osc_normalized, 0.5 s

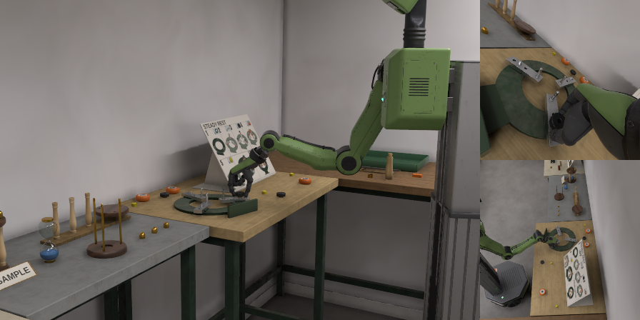R 598 -202 38, 0 0 -100, 99 -14 0, 16, tips 15 25 125, 15 69 125, 6 44 69, -10 42 61. Base. Camera 377 1797 537, 11 -98 -18, -99 -11 1

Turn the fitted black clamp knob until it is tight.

[0.000, 0.000, 0.000, 0.000, 0.000, 0.000, 0.65, -0.109, 0.015, -0.001, 0.108, -0.011, -0.001, 0.000, 0.000, 0.000, 0.000, 0.000, 0.000, 0.000, 0.000, 0.000]
